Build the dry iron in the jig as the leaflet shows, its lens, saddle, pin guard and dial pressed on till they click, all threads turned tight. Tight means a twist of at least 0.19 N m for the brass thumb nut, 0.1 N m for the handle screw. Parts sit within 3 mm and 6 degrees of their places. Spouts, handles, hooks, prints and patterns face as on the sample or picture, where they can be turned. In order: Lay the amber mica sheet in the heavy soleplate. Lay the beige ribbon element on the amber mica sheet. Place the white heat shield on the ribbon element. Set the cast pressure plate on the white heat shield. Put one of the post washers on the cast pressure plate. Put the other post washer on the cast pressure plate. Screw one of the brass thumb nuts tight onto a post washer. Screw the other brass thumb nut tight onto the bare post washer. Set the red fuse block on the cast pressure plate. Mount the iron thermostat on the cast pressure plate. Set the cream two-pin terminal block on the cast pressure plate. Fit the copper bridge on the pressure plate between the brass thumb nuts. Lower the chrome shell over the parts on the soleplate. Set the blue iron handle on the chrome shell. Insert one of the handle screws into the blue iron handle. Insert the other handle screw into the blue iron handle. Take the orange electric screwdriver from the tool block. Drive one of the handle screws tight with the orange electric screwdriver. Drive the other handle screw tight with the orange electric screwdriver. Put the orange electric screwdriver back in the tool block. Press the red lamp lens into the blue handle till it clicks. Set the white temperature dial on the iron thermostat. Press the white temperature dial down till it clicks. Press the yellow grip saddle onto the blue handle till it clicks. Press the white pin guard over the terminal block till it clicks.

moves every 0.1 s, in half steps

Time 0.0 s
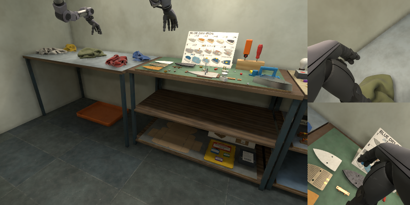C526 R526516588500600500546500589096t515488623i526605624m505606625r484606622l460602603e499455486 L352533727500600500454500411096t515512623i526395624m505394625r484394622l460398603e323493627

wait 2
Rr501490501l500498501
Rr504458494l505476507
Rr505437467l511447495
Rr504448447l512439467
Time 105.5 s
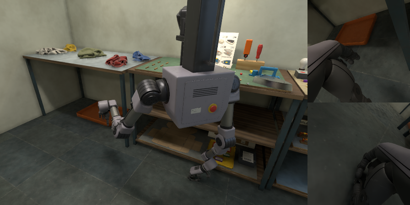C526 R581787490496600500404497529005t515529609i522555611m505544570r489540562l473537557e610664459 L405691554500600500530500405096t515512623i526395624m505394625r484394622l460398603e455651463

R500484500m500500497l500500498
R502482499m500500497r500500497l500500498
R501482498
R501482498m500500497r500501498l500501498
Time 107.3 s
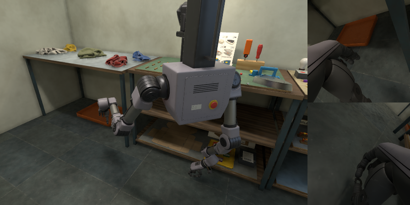C526 R581775490496600500404497529006t516529608i522556610m505545565r488542558l472539553e612657449 L405685554500600500530500405096t515512623i526395624m505394625r484394622l460398603e455646463

R501458498e500458500 L500458500e500458500
R500452500e501454496 L500454500e500456500
R500446500e501452490 L500448500e498454499
R500448500e501452490 L500446500e498454499
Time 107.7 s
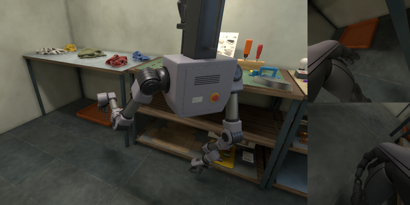C526 R581764490496600500404497529006t516530608i522556610m505545565r488542558l472539553e612647448 L405675554500600500530500405096t515512623i526395624m505394625r484394622l460398603e454637463

R500452500e501456496 L500452500e498456499
R500458500e500458500 L500458500e500458500
R500458500e500458500 L500458500e500458500
R500458500e500458500 L500458500e500458500
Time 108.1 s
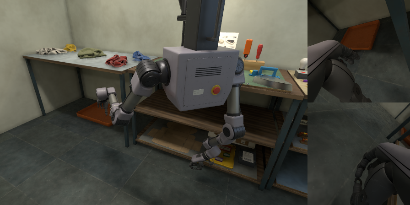C526 R581755490496600500404497529006t516530608i522556610m505545565r488542558l472539553e612638447 L405665554500600500530500405096t515512623i526395624m505394625r484394622l460398603e454628463

R500460500e499458502 L500460500e500458500
R500458500e499458502 L500458500e500456500
R500456500e500456500 L500456500e500456500
R500458500e499456502 L500458500e500456500
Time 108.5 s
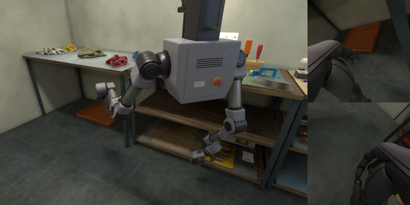C526 R581746490496600500404497529006t516530608i522556610m505545565r488542558l472539553e612629447 L405656554500600500530500405096t515512623i526395624m505394625r484394622l460398603e454619463

R500458500e500458500 L500458500e500458500
R500456500e500458500 L500458500e500458500
R500458500e499458502 L500458500e500458500
R500458500e500458500 L500456500e500458500
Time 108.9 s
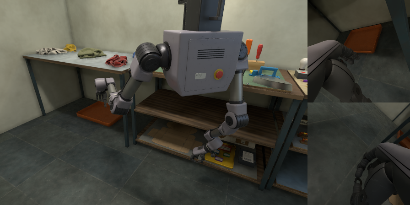C526 R581738490496600500404497529006t516530608i522556610m505545565r488542558l472539553e612620447 L405649554500600500530500405096t515512623i526395624m505394625r484394622l460398603e454610463

R500456500e501456498 L500456500e500458500
R500458500e500458500 L500458500e500458500
R498460499e499458502 L500460500e500458500
R500460500e499458502 L500460500e500458500
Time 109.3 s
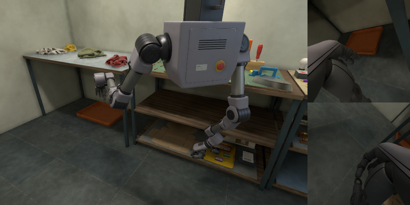C526 R581728490496600500404497529006t516530608i522556610m505545565r488542558l472539553e612611447 L405638554500600500530500405096t515512623i526395624m505394625r484394622l460398603e454601463

R500458500e499458502 L500458500e500458500
R500456500e501458498 L500458500e500458500
R500456500e500458500 L500458500e500458500
R500460500e499458502 L500458500e500458500
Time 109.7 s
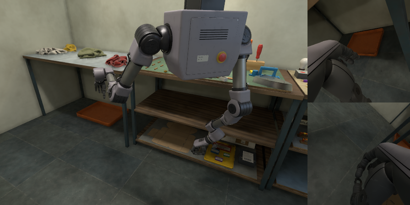C526 R581719490496600499404497529006t516530608i522556610m505545565r488542558l472539553e612602447 L405630554500600500530500405096t515512623i526395624m505394625r484394622l460398603e454592463

R500458500e500458500 L500456500e500458500
R500458500e500458500 L500458500e500458500
R500456500e501456498 L500456500e500458500
R500458500e499458502 L500460500e500458500
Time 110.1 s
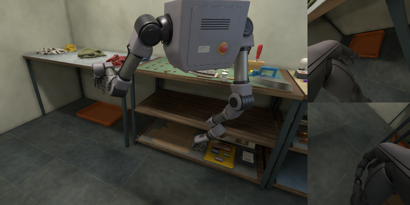C526 R581710490496600500404497529006t516530608i522556610m505545565r488542558l472539553e612593447 L405620554500600500530500405096t515512623i526395624m505394625r484394622l460398603e454583463

R500458500e499458502 L500458500e500456500
R500460500e499458502 L500458500e500458500
R500458500e499458502 L500458500e500458500
R500458500e500458500 L500458500e500458500
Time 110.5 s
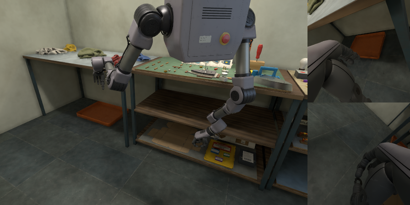C526 R581702490496600500404497529006t516530608i522556610m505545565r488542558l472539553e612584447 L405612554500600500530500405096t515512623i526395624m505394625r484394622l460398603e454574463

R500458500e499458502 L500458500e500458500
R500456500e500456500 L500456500e500456500
R500456500e500456500 L500456500e500456500
R500454500e501456498 L500454500e500456500
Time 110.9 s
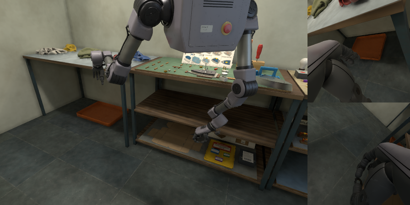C526 R581692490496600500404497529006t516530608i522556610m505545565r488542558l472539553e612575447 L405602554500600500530500405096t515512623i526395624m505394625r484394622l460398603e454565463

R500458500e500458500 L500458500e500458500
R500458500e499458502 L500458500e500458500
R500464500e498460508 L500464500e502458501
R500468500e496462513 L500470500e504458501
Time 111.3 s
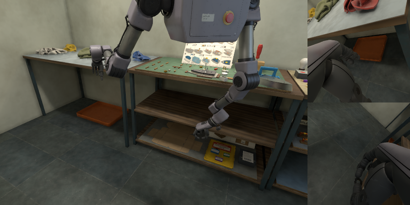C526 R581684490496600500404497529006t516530608i522556610m505545565r488542558l472539553e612566448 L405594554500600500530500405096t515512623i526395624m505394625r484394622l460398603e454556463

R500476500e497470512 L500478500e502468501
R499482502e498480506 L500482500e500478500
R500490500e500490500 L500488500e500490500
hold
